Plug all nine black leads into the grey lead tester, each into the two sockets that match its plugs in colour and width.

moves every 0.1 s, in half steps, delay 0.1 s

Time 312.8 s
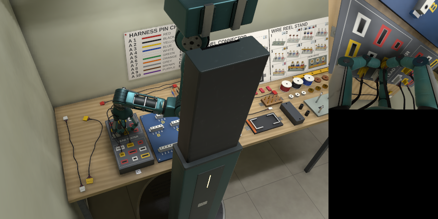C548 R453775459507598480533479408016t500484636i514508637m486508636e520717445

Rt500512492i483490487m517490487
Rt500512493i485491489m516491488
Rt500510493i487492490m514492489
Rt500512491i485491488m516491486
hold
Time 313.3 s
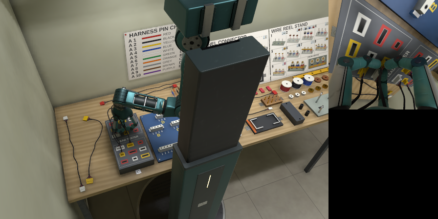C548 R453774459507598480533479408010t500486635i510506634m489506635e520717445

hold
R500500500
R500496500
R500496498506492503500t500511492i487493490m514492488
R501496496511482506500t500508494i490494493m511494491
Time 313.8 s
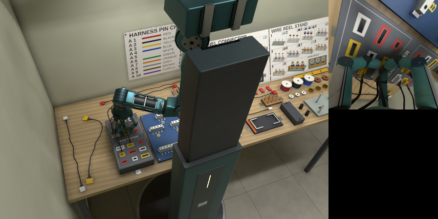C548 R453774459507598480533479408009t500486635i510506634m489506635e520717445

R503498494515476507500
R503498494517472509500
R503498494519472510500
R503500494519472510500t500509493i490494492m511493491
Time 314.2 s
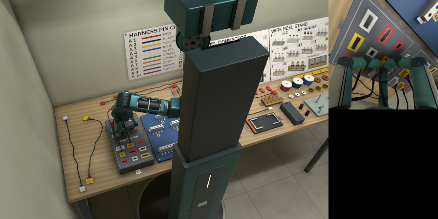C548 R453773458504600492549491413009t500485635i510506634m489506635e525717445

R503502494517472509500
R503502494516472511500t500511493i488493491m513493491
R505502495516472511500
R505502497515476509500
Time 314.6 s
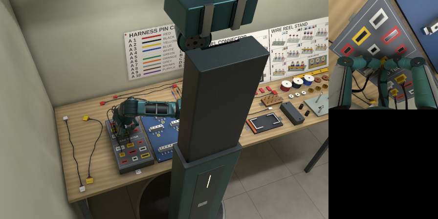C548 R453773458497600506566506425009t500485636i510506634m489506635e532716447

R503502496511482506500
R500502498507486505500
hold
R500502500502498500500
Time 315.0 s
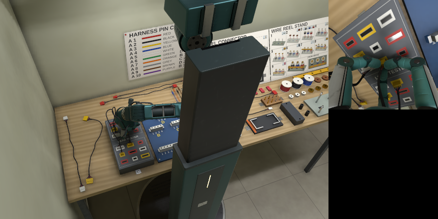C548 R454774457491599514576516437009t500485636i510505635m490506635e538715449

hold
Rt500511493i489493492m512493491
R500500500498500500500
R502500500489498502500
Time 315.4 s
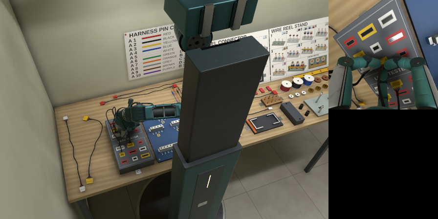C548 R454774457490598514577517438009t500485636i509505635m490506636e538715449

R502500500483496503500
R502502500487498502500
Rt500510493i490494492m511493491
R500504498i490494493m511494492
